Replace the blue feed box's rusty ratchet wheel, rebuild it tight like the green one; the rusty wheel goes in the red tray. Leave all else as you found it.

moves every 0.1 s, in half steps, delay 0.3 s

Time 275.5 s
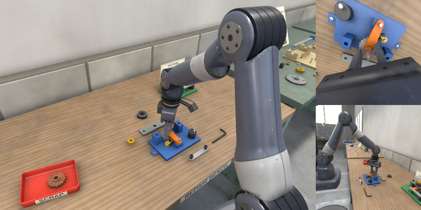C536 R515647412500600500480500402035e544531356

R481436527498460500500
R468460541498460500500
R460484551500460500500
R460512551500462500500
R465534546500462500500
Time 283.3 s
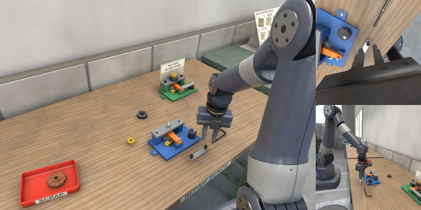C536 R552643399500600500600500490026e561522341

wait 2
R498522500
R498544502
R498542502
R500524500
R500512498
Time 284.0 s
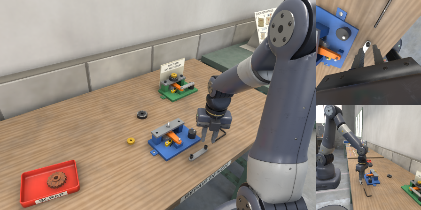C536 R552646399500600500600500493026e561523343

R500508500
R500504500
hold
R502498498500498500475
hold
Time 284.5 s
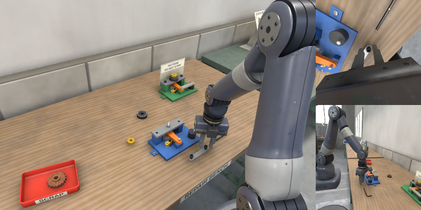C536 R551653399501600500600499493026e560526349

hold
R500500500
hold
hold
hold
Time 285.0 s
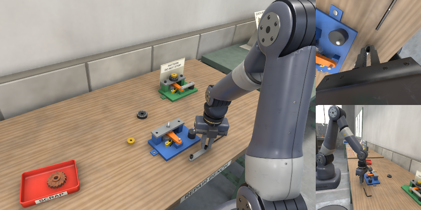C536 R552653399501600500600499494013e560526349

hold
R500490498
R500472498
R500442500502496500500
R495420505500492500500
R478418520500492500500
R460434537500492500500
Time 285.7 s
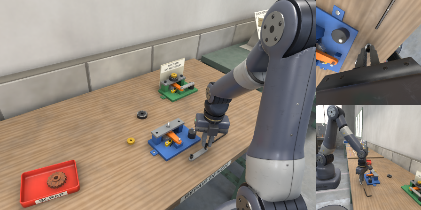C536 R551650399501600500600499494012e560525347

R445462551498490500500
R435486561498490502500
R430498566500492502500
R433502562502492500500
R443512550502490500500
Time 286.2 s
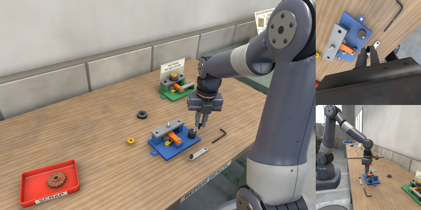C536 R541632407501600500600499503012e559522340

R461518535500492500500
R480514519
R495504505502498500500
hold
hold
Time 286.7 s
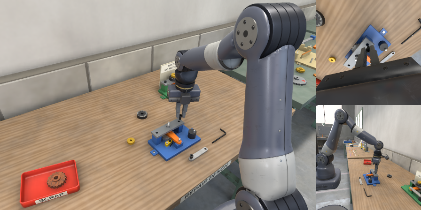C536 R526635421501600499599499511012e551529354

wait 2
R502504498
R502510498
R500512498
R500510498
R500508498
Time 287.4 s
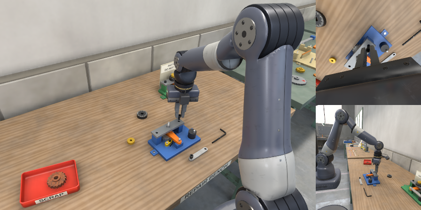C536 R526636421501600500599499511012e550529355

R502508500
R502510500
R500508498
R498504498
hold
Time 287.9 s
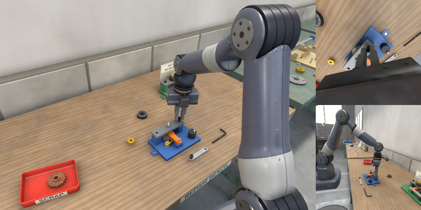C536 R526639421501600500599499511012e550530356

hold
R498502498500546502500
R498502498500592502500
R498502498500610500500
R498502498500612500500
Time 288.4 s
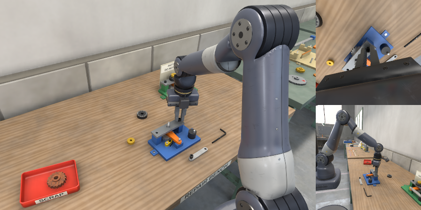C536 R526640421501600500599499511012e550530356

R498502498500612500500
R498502498502614500500
R498502498502612500500
R498502498500612502500
R498502498500612502500
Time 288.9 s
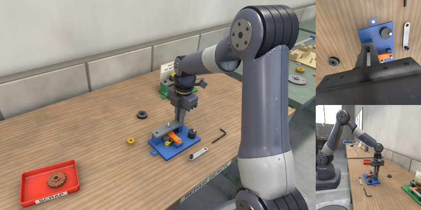C536 R526640421501600500559499419012e550530357

R498502500502612500500
R498502500502612500500
R498502500502612500500
R498502500502610500500
R498502500502612500500
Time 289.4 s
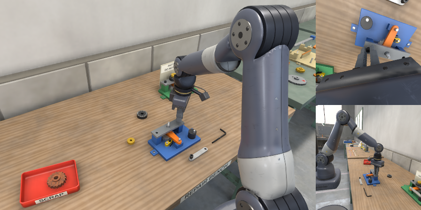C536 R526640421501600500460501409012e550530357

R498502500502612500500
R498502500502612500500
R498502500502612500500
R498502500502610502500
R498502500502610502500
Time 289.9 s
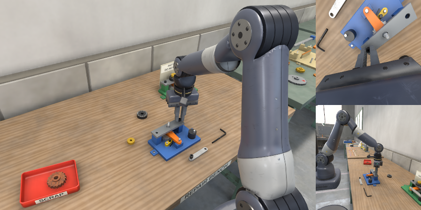C536 R526640421501600500401501489012e550530357

R498502500502612500500
R498502500500614500500
R498502498502612500500
R500502498502610500500
R500502498502612502500
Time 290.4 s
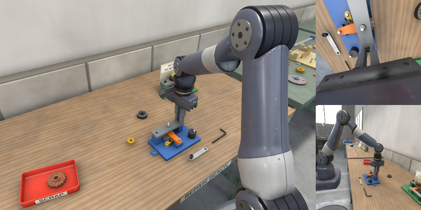C536 R526640421501600500440501580012e550530357

R500502498502614502500
R498502498500612500500
R498502498500610500500
R498502498500606500500
R498500498500568500500
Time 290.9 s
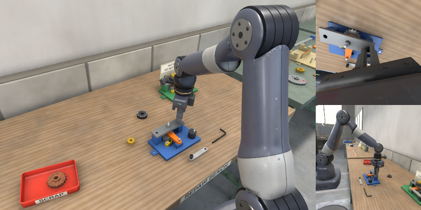C536 R526640421500600500538500593012e550530357

hold
hold
hold
R498500498500454500510
R498500498500408500507
